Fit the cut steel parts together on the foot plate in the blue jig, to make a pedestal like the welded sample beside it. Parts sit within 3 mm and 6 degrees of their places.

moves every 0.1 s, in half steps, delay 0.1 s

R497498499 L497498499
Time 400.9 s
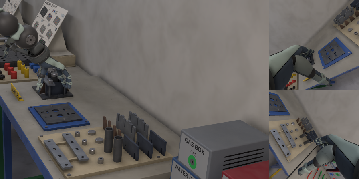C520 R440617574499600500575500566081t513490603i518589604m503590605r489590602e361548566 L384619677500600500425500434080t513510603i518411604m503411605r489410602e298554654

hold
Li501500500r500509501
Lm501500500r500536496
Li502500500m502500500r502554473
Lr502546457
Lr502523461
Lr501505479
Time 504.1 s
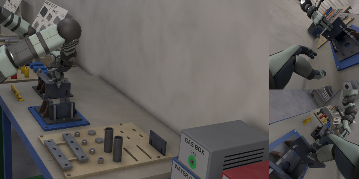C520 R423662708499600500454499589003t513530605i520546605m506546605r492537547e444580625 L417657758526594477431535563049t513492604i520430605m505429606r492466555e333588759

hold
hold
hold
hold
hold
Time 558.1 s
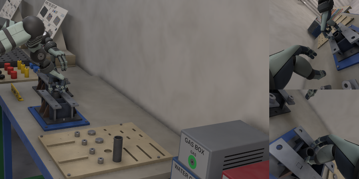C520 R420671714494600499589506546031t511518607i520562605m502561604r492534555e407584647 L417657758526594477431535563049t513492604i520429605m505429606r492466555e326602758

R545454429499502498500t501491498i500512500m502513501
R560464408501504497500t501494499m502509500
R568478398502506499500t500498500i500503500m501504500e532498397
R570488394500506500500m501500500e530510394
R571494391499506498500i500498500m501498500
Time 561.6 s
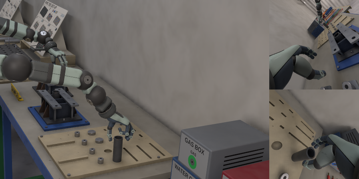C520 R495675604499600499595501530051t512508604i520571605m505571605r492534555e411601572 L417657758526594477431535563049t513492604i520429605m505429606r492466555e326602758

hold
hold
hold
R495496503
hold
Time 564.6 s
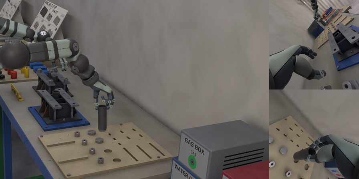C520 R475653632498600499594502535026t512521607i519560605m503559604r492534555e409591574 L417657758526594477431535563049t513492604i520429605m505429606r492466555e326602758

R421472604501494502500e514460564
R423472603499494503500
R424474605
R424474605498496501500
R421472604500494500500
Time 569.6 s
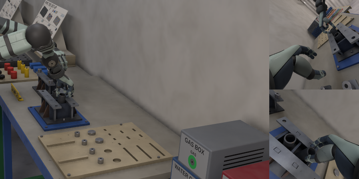C520 R430670698478597512587514548026t512521607i519560605m503559604r492534555e418586620 L417657758526594477431535563049t513492604i520429605m505429606r492466555e326602758

hold
R499500498
R497498499497500495500
R497498499493500488500
R496496500492502484500
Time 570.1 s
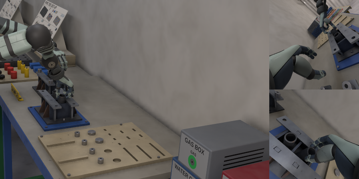C520 R429671698479597511587513548026t512521607i519560605m503559604r492534555e417586621 L417657758526594477431535563049t513492604i520429605m505429606r492466555e326602758

R494496499493502485500
R494498499495500492500
R496500500496500493500
R493502504494500494500
R490502506491500494500
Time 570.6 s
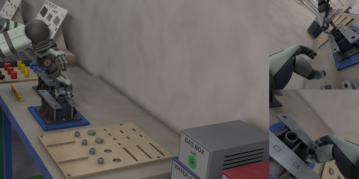C520 R429671698490599505588507547026t512521607i519560605m503559604r492534555e415584628 L417657758526594477431535563049t513492604i520429605m505429606r492466555e326602758

R488502507491500494500
R488502507494500494500
R492500503495500496500
hold
hold
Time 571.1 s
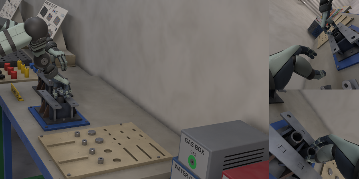C520 R427672700495600498588506546026t512521607i519560605m503559604r492534555e412583635 L417657758526594477431535563049t513492604i520429605m505429606r492466555e326602758

hold
hold
hold
Rt499503499i499495499m500495498
Rt500499500i500499500m500499500
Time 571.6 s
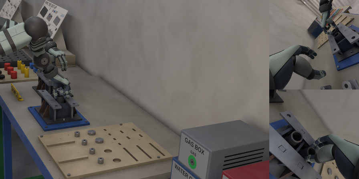C520 R427672700495600498588506546026t512521607i519560605m503559604r492534555e412583635 L417657758526594477431535563049t513492604i520429605m505429606r492466555e326602758

Ri500501500m500501500
Ri500502500
R498496497t500501500i500502500m500502500
R498494497i500502500
R503480493t500496499i500505500m500505500e504498488
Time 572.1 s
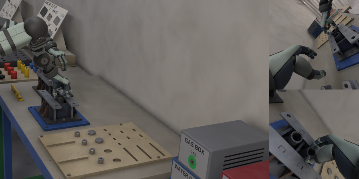C520 R427672700495600498588506546031t512518607i519562605m503561605r492534555e412583635 L417657758526594477431535563049t513492604i520429605m505429606r492466555e326602758

R511468484t501495498i500509500m501509500
R534468460t501492497i500511500m502512500
R557480436501500497500t501491498i500512500m502512500
R573500421
R581516414502500496500i500504500
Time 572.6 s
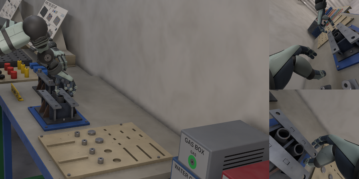C520 R434666692496600498588505546049t512511605i520573605m504573605r492534555e414580625 L417657758526594477431535563049t513492604i520429605m505429606r492466555e326602758

R582528413t500499500i501500500m501501500e520536412
R579534415501500497500i500498500m501499500e517544418
R575544417500500496500i500497500m501498500
R571552422501500494500i500497500m500497500
R559558437i500497500m500497500
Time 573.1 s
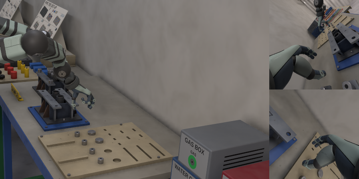C520 R456674670498600499589502546056t513508604i520576605m505576605r492534555e419589602 L417657758526594477431535563049t513492604i520429605m505429606r492466555e326602758

R544560453i500497500m500497500
R523552473i500497500m500497500
R508540490
R501520497
Ri500499500
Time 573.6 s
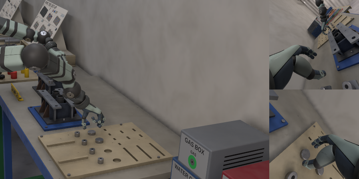C520 R467689658499600499589501546051t513508604i520572605m505572605r492534555e421598596 L417657758526594477431535563049t513492604i520429605m505429606r492466555e326602758

hold
R496498500
hold
hold
hold
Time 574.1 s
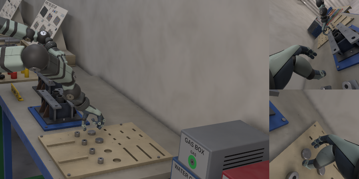C520 R467690658500600499589501546051t513508604i520571605m505571605r492534555e421599596 L417657758526594477431535563049t513492604i520429605m505429606r492466555e326602758

R497498502
hold
hold
hold
R497508499t500503500i500496500m500497500
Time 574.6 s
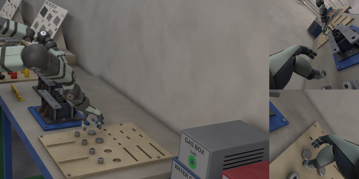C520 R466690659500600499589501546051t513508604i520571605m505571605r492534555e421599596 L417657758526594477431535563049t513492604i520429605m505429606r492466555e326602758

R497516499t500505500i500495500m500495500
R499518498i500495500
R499516498t500504500i500495500m500496500
Rt500504500i500495500m500496500
Rt500504500i500495500m500496500
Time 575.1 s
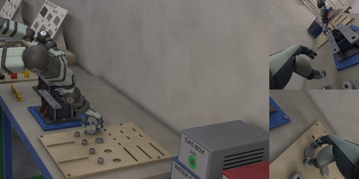C520 R466694659499600499589501546041t513512605i520565605m505567605r492534555e421601597 L417657758526594477431535563049t513492604i520429605m505429606r492466555e326602758

R498498501t500504500i500495500m500496500
Rt500504500i500496500m500496500
Rt500504500i500496500m500496500
Rt500504500i500501500m500496500
Rt500499500i500501500m500496501
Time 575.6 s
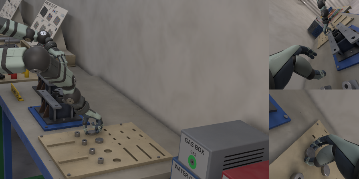C520 R467694659500600499589501546031t513517605i520559605m505561605r492534555e422601598 L417657758526594477431535563049t513492604i520429605m505429606r492466555e326602758

Rt500504499i500498500m500499500
Rt501510498i500494499m500497499r500500498
R497494499t501512498
R496474500t500509498i499496499r500500497
R493450504t500510498i499495499m500496498
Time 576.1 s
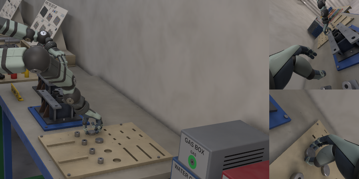C520 R466694659500600499589501546028t513518604i520558605m505560605r492534554e421601598 L417657758526594477431535563049t513492604i520429605m505429606r492466555e326602758

R476430522501500502500t501511498i499494499m500494498r500500498e494472502
R458420545502500503500t501512498r500500498
R440424566500500504500t501514497i499493498m500493498r500500498
R430432580502500506500t501516496i499492498r500500498
R423442588503500508500m500492498r500500498
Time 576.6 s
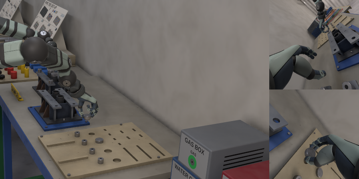C520 R459677668497600501589502546027t513519604i520558605m505560605r492534551e419592600 L417657757526594477431535563049t513492604i520429605m505429606r492466555e326602758

R420448591503500508500r500500498
R420452591501500509500t502516496r500501498
R420456591501500509500e481474585
R418460592503500508500e478482585
R418468592503500508500e473486585
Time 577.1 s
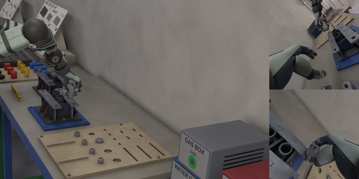C520 R438663693490599503588508546027t513519604i520558605m506559605r492535548e415581620 L417657758526594477431535563049t513492604i520429605m505429606r492466555e326602758

R427486584503500508500m499492497r500501499
R438508570504500507500
R463526542502500503500
R485532517
R496522500
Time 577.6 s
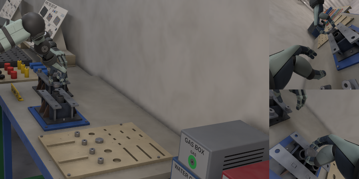C520 R421662714484599505588512546027t513519604i520558605m505559605r492536547e409580640 L417657758526594477431535563049t513492604i520429605m505429606r492466555e326602758

hold
hold
hold
R499498498
hold
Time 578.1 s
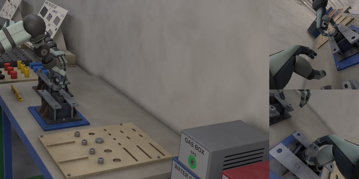C520 R420665714484599505588512547027t513519604i520558605m505559605r492536547e409582641 L417657758526594477431535563049t513492604i520429605m505429606r492466555e326602758

R501500497
R501500494
R501498494
hold
hold
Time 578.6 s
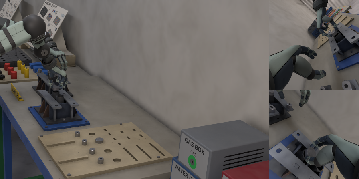C520 R420665714484599505588512547027t513519604i520558605m505559605r492536547e409582641 L417657758526594477431535563049t513492604i520429605m505429606r492466555e326602758

hold
hold
hold
hold
hold
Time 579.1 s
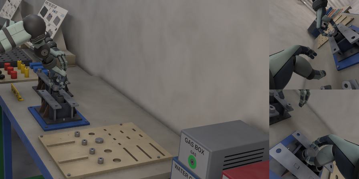C520 R421665714484599505588512547027t513519604i520558605m505559605r492536547e409582641 L417657758526594477431535563049t513492604i520429605m505429606r492466555e326602758

hold
R498498497
hold
hold
hold
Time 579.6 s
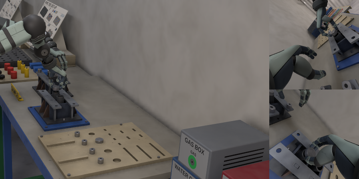C520 R420665714484599505588512547027t513519604i520558605m505559605r492536547e409582641 L417657758526594477431535563049t513492604i520429605m505429606r492466555e326602758

hold
hold
R497504499501500502500
R497508499501502502500
R499506498
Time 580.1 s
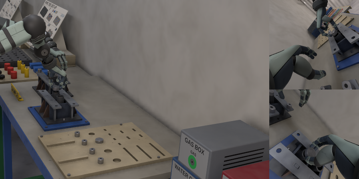C520 R420666714484599505588512547027t513519604i520558605m505559605r492536547e409582641 L417657758526594477431535563049t513492604i520429605m505429606r492466555e326602758

R499502498t500516496m501492497
R502500496
R504500495502500499500
R502500496501500497500
R498502497497500492500
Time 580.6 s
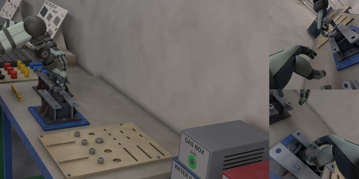C520 R421667714484599506588512546027t512519604i520558605m506559605r492536547e410583641 L417657758526594477431535563049t513492604i520429605m505429606r492466555e326602758

R493504500495500484500
R489504502494500480500
R491504501494500483500
R494504499496500486500
hold
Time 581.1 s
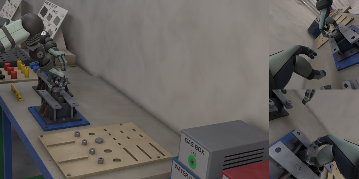C520 R420668714497600502589502546027t512519604i520558605m506559605r492536547e406582647 L417657758526594477431535563049t513492604i520429605m505429606r492466555e326602758

Rt503516496m499492497
hold
hold
R498506497
R498510497501500502500
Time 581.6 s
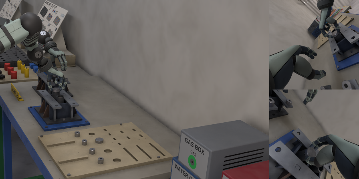C520 R420668714500600501589499546027t512519604i520558605m505559604r492536547e405582649 L417657758526594477431535563049t513492604i520429605m505429606r492466555e326602758

R498512497
hold
R499504498
R499498498
hold
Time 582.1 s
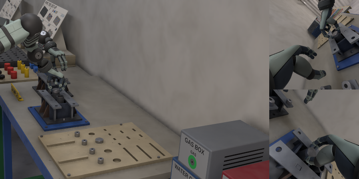C520 R420669714500600501589500546026t513519604i520558605m505559604r492536547e405582649 L417657758526594477431535563049t513492604i520429605m505429606r492466555e326602758

hold
hold
R498498497t501512497i499494498m500494498
Rt500504499i499498499m500498499
Rt500499500i500501500m500501500
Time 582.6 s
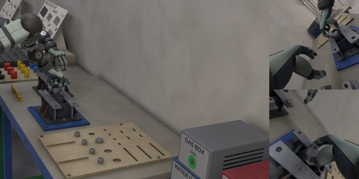C520 R420669714499600501589500546027t513519604i520558605m505559604r492536547e405582648 L417657758526594477431535563049t513492604i520429605m505429606r492466555e326602758

R499496498
Rt500499500i500501500m500501500
R500494496i500501500m500501500
R505478490t500497500i500503500m500503500
R512464478t500493500i500507500m500507500r500499502e511488472
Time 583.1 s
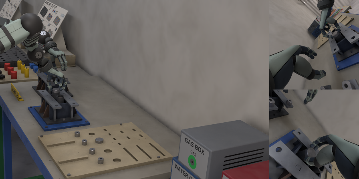C520 R420668714499600501589500546031t513517604i520560605m505561604r492536547e405582648 L417657758526594477431535563049t513492604i520429605m505429606r492466555e326602758

R533466451t500490500i500510500m500510501r500498505
R557476422t500493500m500507501r500498506
R571494403r500499505
R577510397r500500504
R577520397
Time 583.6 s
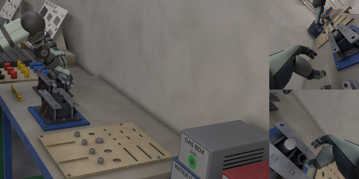C520 R431662699499600501589500546049t513508604i520570605m505571605r492534552e411578631 L417657758526594477431535563049t513492604i520429605m505429606r492466555e326602758

R575524398497500499500r500500502e528534398
R575526398
R575528398
R577528397
R575528398
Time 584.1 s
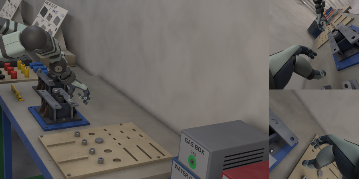C520 R452669672499600500589501546050t513508604i520570605m505571605r492534555e418586602 L417657758526594477431535563049t513492604i520429605m505429606r492466555e326602758

R574534399
R570542404499498498500
R560552419
R546558438
R526556462
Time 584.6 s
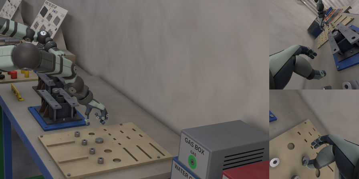C520 R472681646499600500589501546050t513508604i520570605m505571605r492534555e416596584 L417657758526594477431535563049t513492604i520429605m505429606r492466555e326602758

R509544485e509528506
R501522497
hold
hold
hold
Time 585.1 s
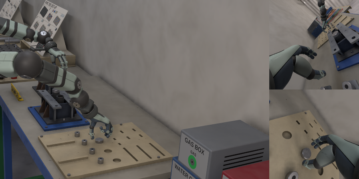C520 R476690640499600499589501546050t513508604i520570605m505571605r492534555e417602583 L417657758526594477431535563049t513492604i520429605m505429606r492466555e326602758

hold
hold
R497498502
R496498505
hold
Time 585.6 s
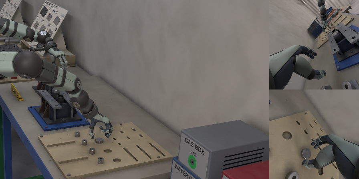C520 R476690641499600499589501546050t513508604i520570605m505571605r492534555e418602584 L417657758526594477431535563049t513492604i520429605m505429606r492466555e326602758

hold
hold
R497506499t500504500i499496500m500496500
R497514499t500505500i499495500m500495500
R497518499t500505500i500495500m500495500
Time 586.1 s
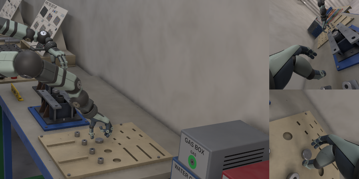C520 R476691641499600499589501546049t513508604i520570605m505570605r492534555e418602584 L417657758526594477431535563049t513492604i520429605m505429606r492466555e326602758

R497516499t500505500i500495500m500495500
R497508499t500504500i500495500m500495500
Rt500504500i500495500m500495500
Rt500504500i500496500m500495500
Rt500504500i500496500m500495500
